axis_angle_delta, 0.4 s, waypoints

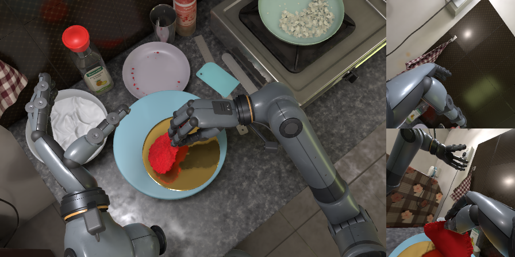R 494 -148 196, 18 73 -66, 52 50 69, 0, tips 17 36 125, 24 52 125, 6 52 126, -13 47 121. L 558 -36 467, 53 -85 -1, -85 -53 -5, 96, tips 17 13 122, 29 -106 124, 6 -107 125, -18 -107 121. Camera 297 -28 977, 24 -20 -95, -62 -79 1

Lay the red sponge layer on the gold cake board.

right position: -2.5 -1.8 -3.5; rotation: -0.42 0.24 0.87 0.1; thumb: 0.0 1.0 -0.3; index: 0.0 -0.5 -0.2; middle: 0.0 -0.5 -0.2; ring: 0.0 0.0 -0.1
left position: 0.0 0.0 0.0
